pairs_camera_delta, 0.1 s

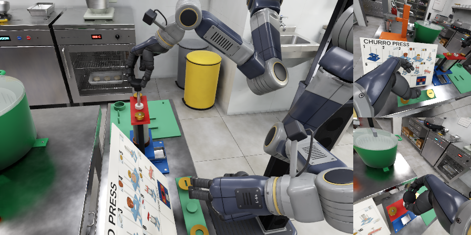R -116 -110 675, -24 93 29, -77 -36 52, 32, tips 16 22 124, 25 68 126, 6 69 125, -10 43 56, -22 42 51. L 76 135 486, -23 11 97, 96 -13 24, 59, tips 15 -9 124, 23 -84 125, 6 -84 125, -10 -41 66, -21 -39 60. Base. Camera 643, 4 -81 -59

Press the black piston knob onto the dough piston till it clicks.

R: position x=+0 y=+3 z=+3 grip=-15 thumb thumb_x=+3 thumb_y=+34 thumb_z=-12 index index_x=-3 index_y=-18 index_z=-5 middle middle_x=-1 middle_y=-17 middle_z=-6 ring ring_x=+0 ring_y=+0 ring_z=+0 little little_x=+1 little_y=+0 little_z=+0 | L: position x=+0 y=+0 z=+0 grip=-1 thumb thumb_x=+0 thumb_y=+1 thumb_z=+0 index index_x=+0 index_y=+0 index_z=+0 middle middle_x=+0 middle_y=-1 middle_z=+0 ring ring_x=+0 ring_y=+0 ring_z=+0 little little_x=+0 little_y=+0 little_z=+0 | base forward=+0 left=+0 turn_left=+0.0
